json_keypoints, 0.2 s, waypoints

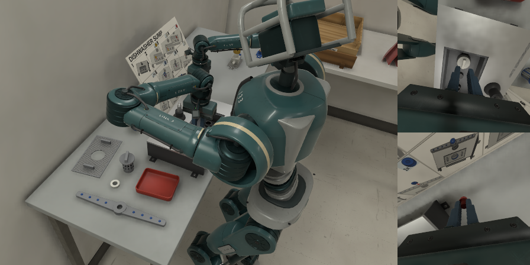R 474 -295 62, 0 0 -100, -8 -100 0, 13. L 294 -16 116, 0 0 -100, 98 17 0, 18. Base. Camera -138 725 913, 36 -62 -69, -84 -55 6
{"right": {"points": [474.2, -295.7, 182.3, 475.1, -279.2, 62.4, 472.5, -311.6, 62.3]}, "left": {"points": [294.0, -15.5, 236.3, 312.2, -12.6, 116.2, 275.0, -19.2, 116.3]}, "base": [0.0, 0.0, 0.000]}

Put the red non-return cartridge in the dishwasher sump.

{"right": {"points": [472.4, -294.0, 206.8, 472.8, -283.7, 86.9, 471.2, -303.6, 86.8]}, "left": {"points": [312.2, -4.1, 234.7, 334.6, -2.5, 114.7, 289.0, -6.5, 114.8]}, "base": [-0.1, 0.0, 0.000]}
